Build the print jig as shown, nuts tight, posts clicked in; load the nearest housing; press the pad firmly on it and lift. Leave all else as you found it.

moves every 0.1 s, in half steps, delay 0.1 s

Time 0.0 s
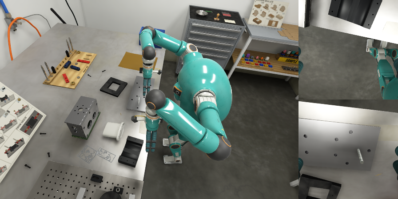C549 R510687441500600500500500400126t500425646i512574647m488574647e509639514 L515671346500600500500500600126t500575645i512426647m488426647e576646319

hold
R500490500e498508497 L503490500
R503472500500500503500e500508493 L504472499500500503500e515466504
R504452499e507498490 L506454501501500504500e530430510
R504446499500500503500e517486490 L506444501500500503500e547392523
R503450500e523482491 L504446499500500503500e554368540
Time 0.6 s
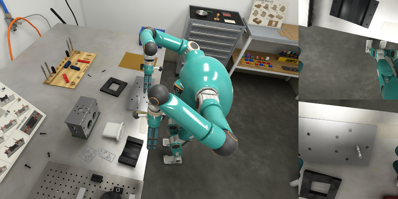C549 R510679441498600500500500400126t500425646i512574647m488574647e510640513 L516663346498600500500500600126t500575645i512426647m488426647e579638320

R498466501e526490491 L500462500500500500500e547370550
R496486501500500497500e524506492 L493484498500500497500e525394551
R493504498499500496500e510522493 L489504498499500496500e503440535
R494514499e496524495 L492512499e494484512
hold
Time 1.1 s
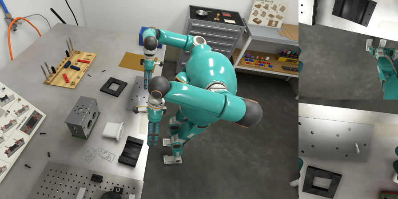C549 R510674441500600500500500400126t500425646i512574647m488574647e516638511 L515657346501600499500501600126t500575645i512426647m488426647e589608332

hold
hold
hold
R496500501
R490500500497502502500
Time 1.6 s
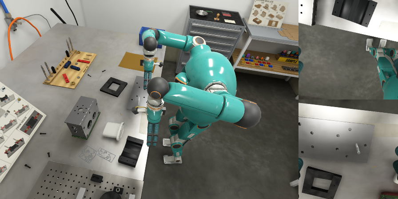C549 R510674441499600500500500400126t500425646i512574647m488574647e515640511 L515657346500600500500500600126t500575645i512426647m488426647e588609332

R486500501494506505500
R480498500490508507500
R473500500487508509500
R464500502484510512500e501498532
R455498503482514516500e501496539
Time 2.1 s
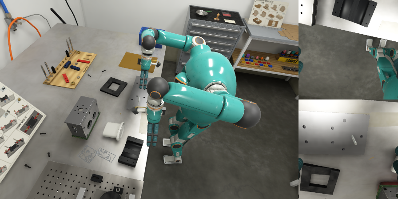C549 R504674441493599492494491401126t500425646i512574647m488574647e515641514 L515657346500600500500500600126t500575645i512426647m488426647e588609332

R449494505479516518500e504500542
R443492510475516521500e504506549
R436484515473516525500e507504554
R431484518472516526500e508508558
R429476522470514530500e513506562
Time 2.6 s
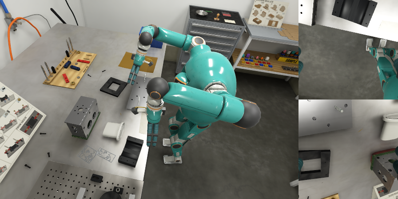C549 R488671443471592473484468407126t500425646i512574647m488574647e516642526 L515657346500600500500500600126t500575645i512426647m488426647e588609332

R427470529469514533500e517506567
R429460535469514535500e522504571
R432456543468510538500e527506574
R438448548468508541500e532506578
R450444554472504543500e538506579
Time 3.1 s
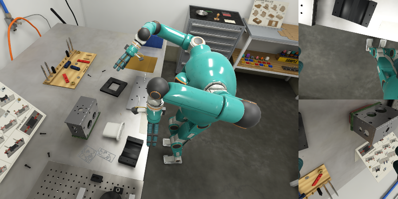C549 R468661452441567455490438422126t500425646i512574647m488574647e521643545 L515657346500600500500500600126t500575645i512426647m488426647e588609332

R464440556474500546500e545506578
R479434555476496548500e550502575 L500498500
R494434549481490549500e553500568
R507440537488484551500e551500559
R521440519495476554500e547494547
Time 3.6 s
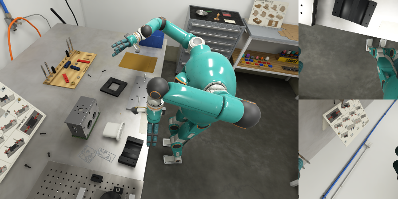C549 R461643466423525442524426437126t500425646i512574647m488574647e534644565 L515657346500600500500500600126t500575645i512426647m488426647e588609332

R531454502502470553500e536500536
R537464490509468556500e526502525
R539476486516468555500e520502517
R536484491523472555500e518500514
R526494501529478556500e514502512
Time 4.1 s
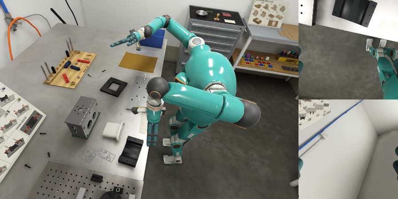C549 R470631465438494422572456446126t500425646i512574647m488574647e543643574 L515657346500600500500500600126t500575645i512426647m488426647e588609332

R513506508531482556500e510506510
R503512515536486556500
R497518520543490558500
R491532524545494554500
R485542531548496549500e510500507
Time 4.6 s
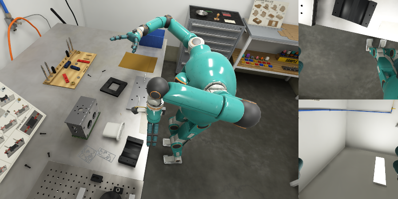C549 R473635468453496412587518453126t500425646i512574647m488574647e546644577 L515657346500600500500500600126t500575645i512426647m488426647e588608332

R480552537552496544500e510500507
R473560545554498540500e510500507
R467568554557500537500e510498507
R463568562558502535500e510500507
R461568571560504531500e510498507
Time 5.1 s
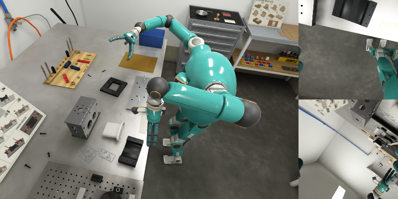C549 R466651481452523415570568479126t500425646i512574647m488574647e549645579 L515657346500600500500500600126t500575645i512426647m488426647e588608332

R459566582561506525500e509498506
R456564592560508521500e509500506
R456558599559510519500e509500506
R457552604557512517500e510500507
R461544608555514514500e506500505
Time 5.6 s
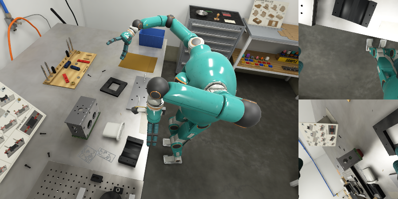C549 R455670506439553441554582519126t500425646i512574647m488574647e552645581 L515657346500600500500500600126t500575645i512426647m488426647e588608332

R464536613555514511500e505500504
R470528614553516508500e508498504
R474520613549516506500e508498504
R479516610546516506500e505500504
R483508605544516505500e505502504
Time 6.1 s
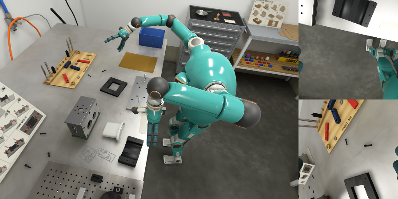C549 R446678538429568481552569550126t500425646i512574647m488574647e554645582 L515657346500600500500500600126t500575645i512426647m488426647e588608332

R488500598541518505500e504500502
R493496592535516504500e504498502
R496496585531516502500e504500502
R498496576530514500500e501502502
R500490564526512501500
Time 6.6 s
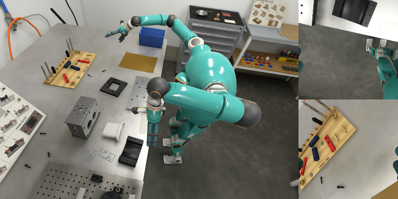C549 R444678565427567515559551563126t500425646i512574647m488574647e555645583 L515657346500600500500500600126t500575645i512426647m488426647e588608332

R501490556521512502500
R503488548518510501500
R503494538516508501500
R501494529513506501500
R501496519507504500500
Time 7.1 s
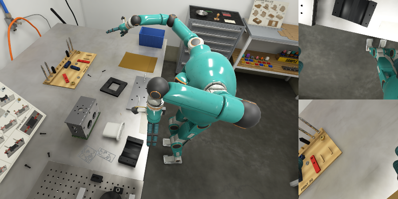C549 R445675578428562533564539566126t500425646i512574647m488574647e556645584 L515657346500600500500500600126t500575645i512426647m488426647e588609332

R502498509503502500500
hold
R500500500
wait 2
B500500501
B500498507
B501494516
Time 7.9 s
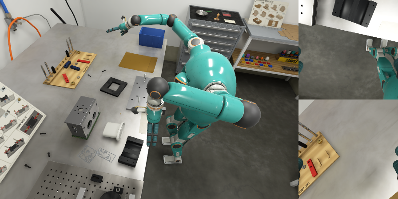C549 R445675580429561535565538566126t500425646i512574647m488574647e556645584 L515657346500600500500500600126t500575645i512426647m488426647e588609332

B501491526
B502488535
B503486543
B503483551
B503481558
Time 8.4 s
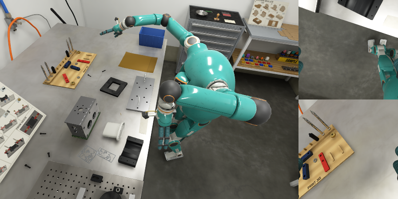C549 R431675567425561527557538573126t500425646i512574647m488574647e541645583 L526657342500600500489500599126t500575645i512426647m488426647e600609336

B504479564
B504477569
B505476574
B505475577
B505474579
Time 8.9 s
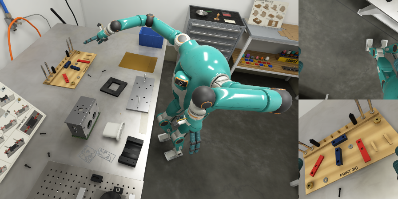C549 R405675533421561508538538585126t500425646i512574647m488574647e508645576 L554657338500600500465500594126t500575645i512426647m488426647e627609351

B505473581
B505473581
B505474579
B505475576
B505476573
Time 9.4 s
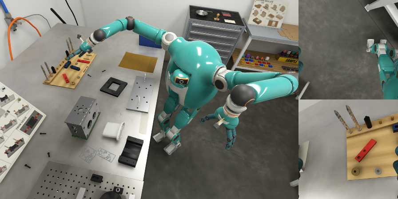C549 R387675484422561484510538592126t500425646i512574647m488574647e472645556 L587657343500600499438500579126t500575645i512426647m488426647e653609378

B505478568
B504479563
B503481557
B503484549
B502487541
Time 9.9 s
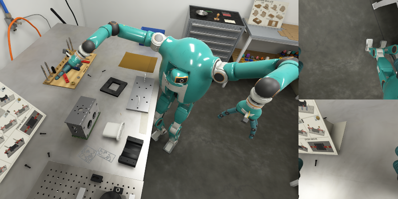C549 R383675440429561465487538592126t500425646i512574647m488574647e447645531 L612657354500600499420500560126t500575645i512426647m488426647e667609404

B502489533
B501492524
B501495514
hold
hold
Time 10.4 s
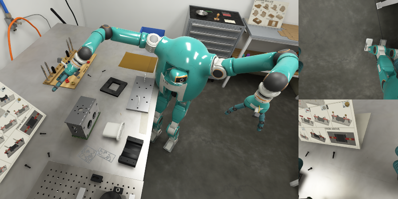C549 R385675421433561457477538590126t500425646i512574647m488574647e439645519 L622657361500600499414500551126t500575645i512426647m488426647e671609417

hold
hold
hold
R493504515504498499500t500505500i500495500m500495500
R487510529507498500500t500512500i500488500m500488500
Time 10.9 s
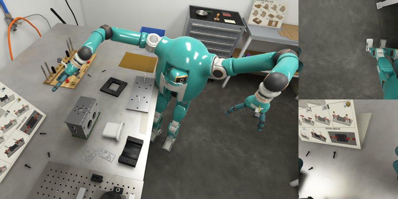C549 R385675421433561457477538590126t500425646i512574647m488574647e439645519 L622657361500600500414500551126t500575645i512426647m488426647e671609417

R479514545512496499500t500512500i500489500m500489500
R473518555514494499500t500510499i500489499m500489499
R471520561516494498500t500507500i500489500m500489500
R470522564518494497500t500505500i500489500m500489500
R470520564516494498500t500505500i500488500m500488500
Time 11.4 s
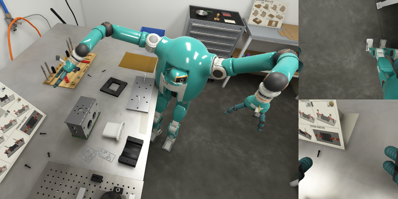C549 R379679434436566462473528592100t500440646i512557647m488557647e440643527 L622657361500600500414500551126t500575645i512426647m488426647e671609417

R470522564516492498500t500506500i500489500m500489500
R469522565518492497500t500508500i500489500m500489500
R470522567518494497500t500509500i500488500m500488500
R469520565518492497500t500509500i500488500m500488500
R469520565518492497500t500509500i500488500m500488500
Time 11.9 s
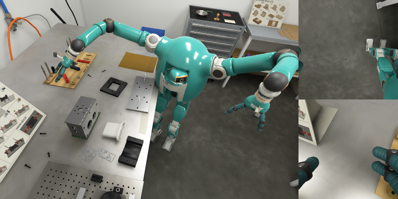C549 R371685452439573469468513594073t500450646i512540647m488540647e442641536 L622657361500600500414500551126t500575645i512426647m488426647e671609417

R470520564516492498500t500509500i500488500m500488500
R470522564516492498500t500509500i500488500m500488500
R469522565518492497500t500512500i500487500m500487500
R469522565516492495500t500512500i500494500m500494500
R470522564515492497500t500512500i500494500m500494500
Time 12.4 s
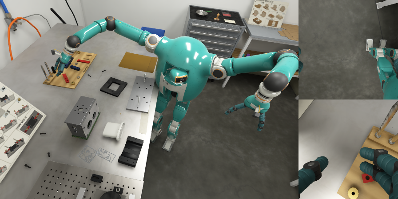C549 R363691470444579477460499592041t500464646i512522647m488522647e444639540 L622657361500600500414500551126t500575645i512426647m488426647e671609417

R470522564515492497500t500513500
R470520564516492495500t500504499i500495499m500495499
R469522565516492495500t500513495i500488496m500488496
R469524565516492495500t500503499i500498499m500498499
R470522564515492497500t500511497i500495498m500495498
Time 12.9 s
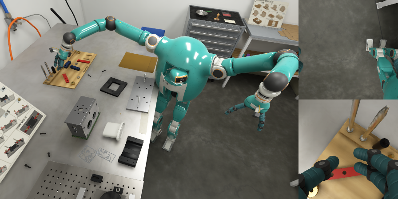C549 R354697488449584485453487587017t500480645i512513646m488513646e444640542 L622657361500600500414500551126t500575645i512426647m488426647e671609417

R470520564515492497500t500499502i500506502m500506502
R467520564516490495500t500498502
R467522564516490495500
R469522563515492497500
R472524560514492495500
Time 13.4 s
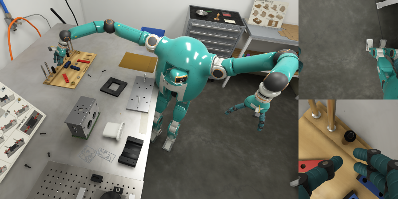C549 R346703507454588493445477580015t500483645i512515646m488515646e442645539 L622657361500600500414500551126t500575645i512426647m488426647e671609417

R475528553512492496500
R484532532509496498500
R494532512
R498520501
hold
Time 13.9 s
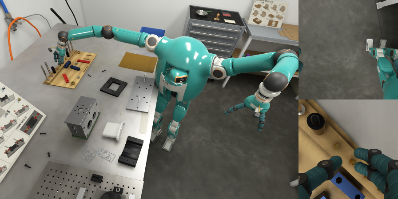C549 R341710518457590499440472575017t500483645i512516647m488516647e440652533 L622657361500600500414500551126t500575645i512426647m488426647e671609417

hold
R500500500
R498502501
R497508510
R495514516503500500500
R492518516
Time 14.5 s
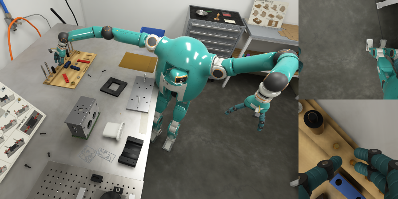C549 R341712519456590499440472575017t500483645i512516647m488516647e439653533 L622657361500600500414500551126t500575645i512426647m488426647e671609417

R492520513
R494522509
R496522505
R498514501
R498504501
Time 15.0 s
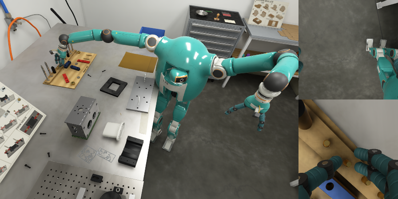C549 R339718522456590500440471575017t500483645i512516647m488516647e439658530 L622657361500600500414500551126t500575645i512426647m488426647e671609417

hold
hold
Rt500503500i500496500m500496500
Rt500504500i500495500m500495500
Rt500504500i500495500m500495500
Rt500504501i500495500m500495500
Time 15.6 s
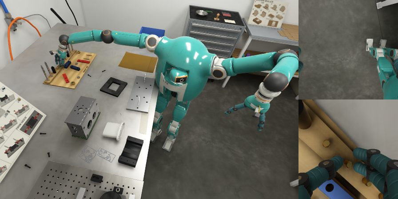C549 R339718522456590500440471575011t500485645i512514647m488514647e439658529 L622657361500600500414500551126t500575645i512426647m488426647e671609417

Rt500504501i500495500m500495500
Rt500504500i500495500m500495500
Rt500499500i500495500m500499500
Rt500503498i500498499m500496498
Rt500505497i500499498m500495497
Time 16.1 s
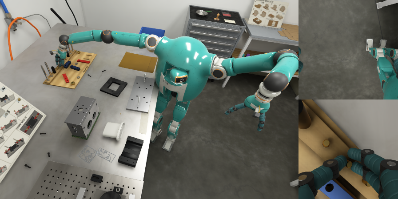C549 R339718522456590500441471575002t500489646i512507647m488510648e439658529 L622657361500600500414500551126t500575645i512426647m488426647e671609417

Rt500506498i500499499m500494498
Rt500504499m500495498
hold
hold
R500490500
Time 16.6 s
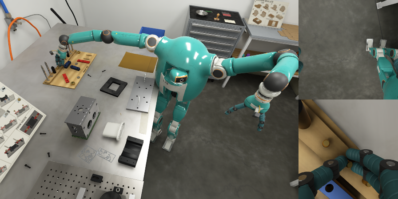C549 R339718522456590500441471575000t500490645i512505646m488510647e439658529 L622657361500600500414500551126t500575645i512426647m488426647e671609417

R500478500
R498466501
R500462500
R500474500
hold
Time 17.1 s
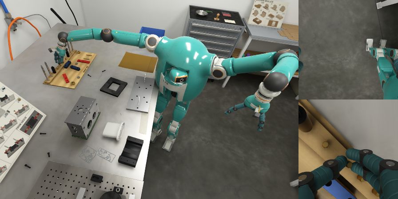C549 R339712522456590500441471575000t500490645i512505646m488510647e439655530 L622657361500600500414500551126t500575645i512426647m488426647e671609417

R500500500
hold
hold
R517494493500504500500
R535490484500510500500
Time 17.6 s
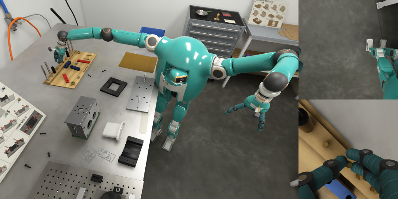C549 R339711522456590500441471575000t500490645i512505646m488510647e439655530 L622657361500600500414500551126t500575645i512426647m488426647e671609417

R552484479500514500500
R567482470500520500500
R581480465500524500500
R589478459500524500500
R595476457500526500500
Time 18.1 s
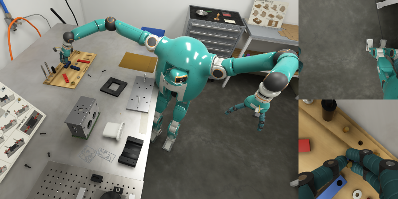C549 R354707515456589507453470583000t500490645i512505646m488510647e445640545 L622657361500600500414500551126t500575645i512426647m488426647e671609417

R597478456499528498500
R596480454499528498500
R597482453499528498500m500494498
R597484456500530497500
R597488456500530497500t500504499m500493498
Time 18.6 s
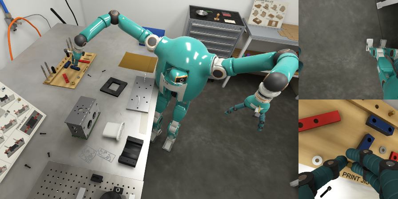C549 R380701504458589517476471592000t500490645i512505646m488510647e450632551 L622657361500600500414500551126t500575645i512426647m488426647e671609417

R597490453500528500500
R597492453500528500500
R597492453500530497500
R597496453500530497500e478518459
R597498453500528497500
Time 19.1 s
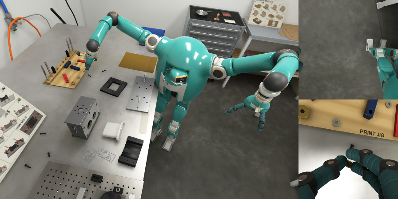C549 R407698492464589528502471596000t500490646i512505646m488510648e447635547 L622657361500600500414500551126t500575645i512426647m488426647e671609417

R597498453499528498500
R598502455499530498500
R597504456502530499500
R596504454502528499500
R596508454499528498500e487512425
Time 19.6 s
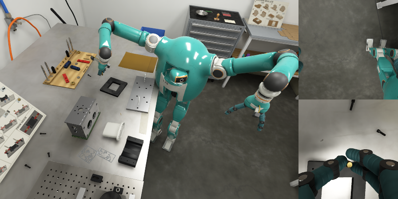C549 R434698480473589536528472592000t500490646i512505646m488510648e441641532 L622657361500600499414500551126t500575645i512426647m488426647e671609417

R595510457500528500500e495492422
R595510457500530500500e500484418
R595514457499530498500e506480416
R595518457500528497500e510482416
R592516457500528500500e513492416
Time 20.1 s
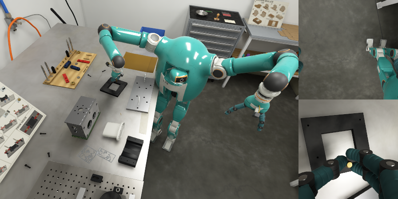C549 R460701467483589541551472581000t500490646i512505646m488510648e439640510 L622657361500600500414500551126t500575645i512426647m488426647e671609417

R592520457500530500500e516508417
R594524458499528498500e518518420
R591522458499528498500e522516425
R584526463499526498500t500503499m500494497
R555534477499516498500m500493497
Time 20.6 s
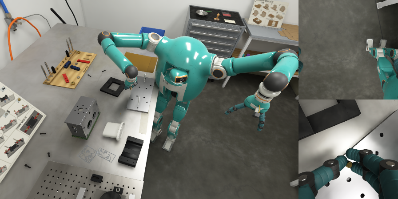C549 R486707456494589544570472565000t500490646i512505646m488510648e444641487 L622657361500600499414500551126t500575645i512426647m488426647e671608417

R525538489499508498500t500504498
R506526498m500494498
R502508499t500503499i500501500
hold
R500500500
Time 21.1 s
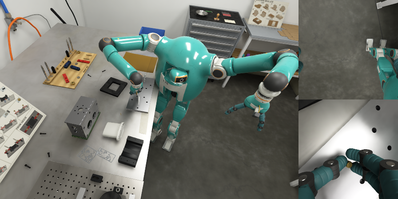C549 R494714452499590544575472559000t500490646i512505646m488510647e446646480 L622657361500600499414500551126t500575645i512426647m488426647e671609417

R500502500
R500508497
R502512493
R504516495
R502516499
